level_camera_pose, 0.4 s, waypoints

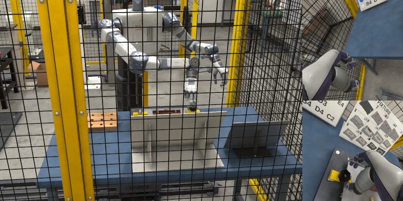R 233 788 1685, 0 100 -1, -13 -1 -99, 48, tips 14 15 124, 24 78 125, 6 78 125, -10 41 66, -21 39 60. L 438 789 1985, -5 100 -4, -65 0 76, 35, tips 15 -22 124, 24 -72 125, 6 -72 125, -10 -40 66, -22 -39 59. Base. Camera 910, 0 42 91, 100 0 0
R558697671500600499487499401048t500500500i500500500m500500500r500500500l500500500 L609697746495600496435500576035t500500500i500500500m500500500r500500500l500500500 B500500500

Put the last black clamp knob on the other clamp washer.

R541697653500600500507500400048i500501501m500501500
